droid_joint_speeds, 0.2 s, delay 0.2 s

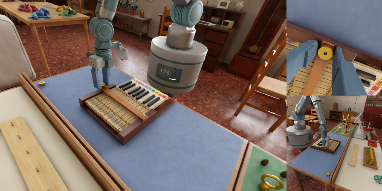R joints 32 41 118 1 20 -110, 428 -249 800, 0 0 -100, -98 22 0, 36. Torso joints 183. Base. Camera 920 119 1196, -76 -25 -60, -39 92 10

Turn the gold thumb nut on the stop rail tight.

[0.00, 0.02, -0.03, 0.02, -0.01, -0.92, 0.60, 0.000, 0.000, 0.000, 0.00]
